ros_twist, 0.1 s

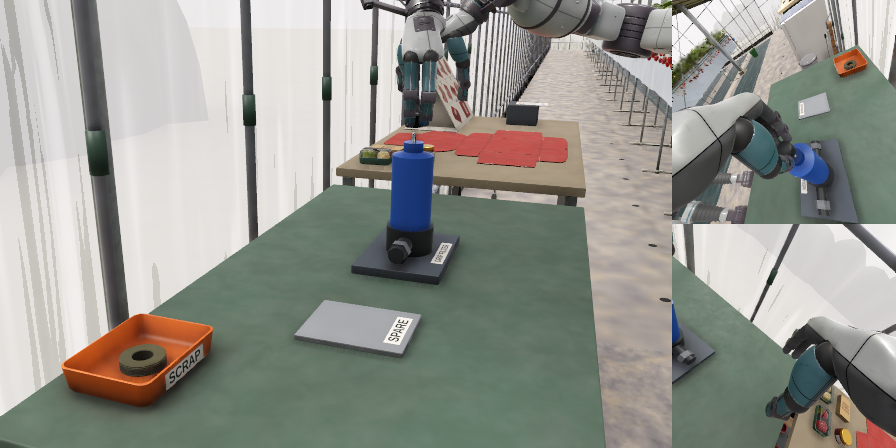R 778 -245 1026, 0 0 -100, 99 17 0, 94, tips 22 0 153, 30 115 155, 5 115 155. L 760 56 1021, -1 0 -100, 34 -94 0, 22, tips 20 -35 153, 34 -79 155, 9 -78 154. Base. Camera 556 1124 1171, 29 -91 -31, -95 -31 1

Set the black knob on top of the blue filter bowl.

right_twist: {linear: {x: 0.000, y: 0.000, z: 0.000}, angular: {x: 0.00, y: 0.00, z: 0.00}}
right_gripper: {position: 0.094}
right_thumb: {thumb_x: 0.000, thumb_y: 0.000, thumb_z: 0.000}
right_index: {index_x: 0.000, index_y: 0.000, index_z: 0.000}
right_middle: {middle_x: 0.000, middle_y: 0.000, middle_z: 0.000}
left_twist: {linear: {x: 0.000, y: -0.001, z: -0.021}, angular: {x: 0.00, y: 0.00, z: 0.00}}
left_gripper: {position: 0.007}
left_thumb: {thumb_x: 0.000, thumb_y: 0.000, thumb_z: 0.000}
left_index: {index_x: 0.000, index_y: 0.000, index_z: 0.000}
left_middle: {middle_x: 0.000, middle_y: 0.000, middle_z: 0.000}
cmd_vel: {linear: {x: 0.000, y: 0.000}, angular: {z: 0.00}}
